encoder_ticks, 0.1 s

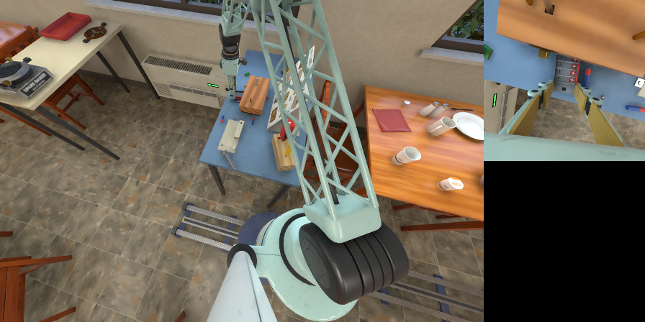R joints -20 61 79 0 41 114, 902 324 28, 0 0 -100, -100 7 0, 57. Torso joints 235. Base. Camera 41 214 792, 43 3 -90, 6 -100 0
1815,2738,2941,2045,2513,3350,57,235,0,0,2048

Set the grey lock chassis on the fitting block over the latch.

1822,2739,2936,2040,2517,3363,48,235,0,0,2048
